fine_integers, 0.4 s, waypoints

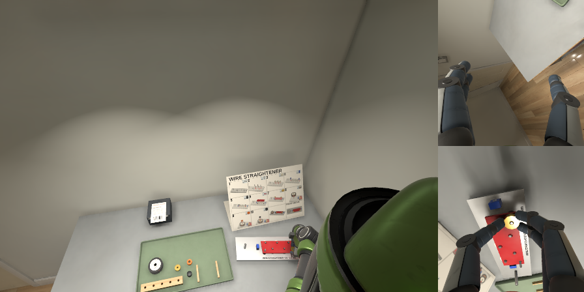R 304 -569 859, 0 2 -100, -82 58 1, 17, tips 0 -18 145, 12 15 146, -12 17 146. L 401 276 1104, 73 13 -67, -66 -12 -74, 126, tips 0 75 145, 12 -74 147, -12 -74 147. Base. Camera 106 -46 1838, 67 -39 -63, -51 -86 0
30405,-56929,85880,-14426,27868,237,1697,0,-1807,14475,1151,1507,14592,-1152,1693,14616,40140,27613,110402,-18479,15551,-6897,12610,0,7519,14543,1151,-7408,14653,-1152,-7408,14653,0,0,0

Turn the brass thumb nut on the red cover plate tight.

30424,-56853,86238,-12924,28625,44,2192,0,-2072,14499,1152,1851,14616,-1151,2039,14626,40090,27671,110399,-18493,15552,-6918,12610,0,7519,14543,1152,-7410,14652,-1151,-7410,14652,-6,-11,1
